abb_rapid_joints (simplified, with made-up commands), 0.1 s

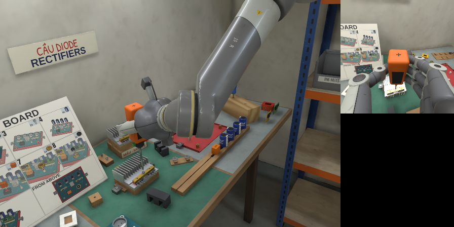R joints -20 75 48 83 78 -96 66, 698 448 229, 90 -12 -42, -13 -99 0, 36, tips 0 -30 176, 30 29 178, 0 29 178, -30 29 178. Torso joints 910. Base. Camera 149 807 570, 67 -59 -44, -69 -73 -7
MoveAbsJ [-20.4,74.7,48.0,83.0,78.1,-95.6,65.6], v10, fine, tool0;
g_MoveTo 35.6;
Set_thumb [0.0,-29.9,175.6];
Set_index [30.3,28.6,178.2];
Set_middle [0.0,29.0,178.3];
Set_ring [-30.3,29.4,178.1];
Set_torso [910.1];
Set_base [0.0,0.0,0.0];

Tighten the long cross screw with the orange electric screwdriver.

MoveAbsJ [-20.4,75.0,47.7,82.9,77.8,-95.4,65.8], v20, fine, tool0;
g_MoveTo 21.0;
Set_thumb [0.0,-0.8,164.6];
Set_index [30.3,12.2,173.3];
Set_middle [0.0,11.5,173.3];
Set_ring [-30.3,13.0,173.2];
